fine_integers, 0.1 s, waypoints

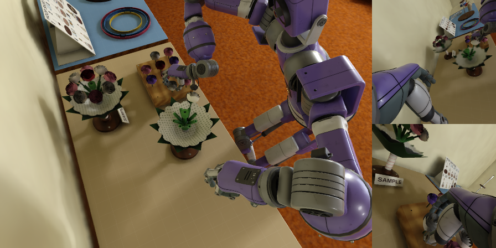R 468 -189 90, 22 -17 -96, 76 -59 28, 44, tips 15 15 125, 24 73 126, 6 75 125, -10 40 66. L 396 436 423, 0 0 -100, -77 64 0, 80, tips 15 1 125, 24 -94 125, 6 -94 125, -10 -40 66. Base. Camera 531 625 984, -9 -55 -83, -99 15 0
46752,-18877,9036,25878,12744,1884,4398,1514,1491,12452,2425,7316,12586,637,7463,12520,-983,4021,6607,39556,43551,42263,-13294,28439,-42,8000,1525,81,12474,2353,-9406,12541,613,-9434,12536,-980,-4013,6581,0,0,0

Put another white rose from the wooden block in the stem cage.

46748,-18872,10028,25932,12761,1878,2626,1712,3986,11952,2306,6335,12368,636,6302,12228,-983,4021,6307,39578,43528,42258,-13169,28466,-131,8000,1525,41,12461,2327,-9352,12564,609,-9448,12536,-983,-4043,6491,10,36,0
